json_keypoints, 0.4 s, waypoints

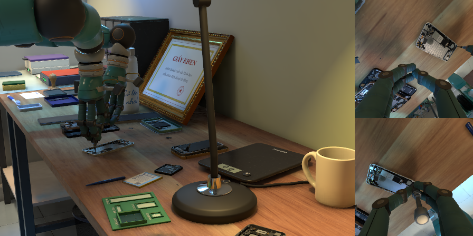R 502 -118 60, 0 0 -100, -70 -71 0, 3, tips 0 -10 144, 12 8 146, -12 12 145. L 581 20 56, -28 -12 -95, -70 -65 29, 0, tips 0 4 145, 12 -4 146, -12 -5 146. Base. Camera 172 -1256 391, 43 87 -25, 90 -45 -2
{"right": {"points": [502.2, -117.6, 179.8, 510.5, -109.9, 59.8, 494.3, -126.4, 59.9], "thumb": [0.0, -10.0, 144.5], "index": [11.5, 8.1, 146.1], "middle": [-11.5, 12.2, 145.4]}, "left": {"points": [615.0, 34.8, 170.6, 574.1, 13.5, 59.4, 588.0, 26.6, 53.5], "thumb": [0.0, 4.3, 144.6], "index": [11.5, -3.9, 146.2], "middle": [-11.5, -5.1, 145.9]}, "base": [0.0, 0.0, 0.000]}

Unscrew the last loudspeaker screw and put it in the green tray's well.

{"right": {"points": [502.2, -117.6, 177.8, 509.4, -111.0, 57.8, 495.4, -125.3, 57.9], "thumb": [0.0, 9.6, 133.7], "index": [11.5, -1.2, 142.5], "middle": [-11.5, -8.3, 135.9]}, "left": {"points": [615.2, 34.9, 170.6, 574.3, 13.5, 59.4, 588.2, 26.6, 53.5], "thumb": [0.0, 2.7, 144.0], "index": [11.5, -2.6, 145.5], "middle": [-11.5, -4.1, 145.5]}, "base": [0.2, 0.0, 0.000]}
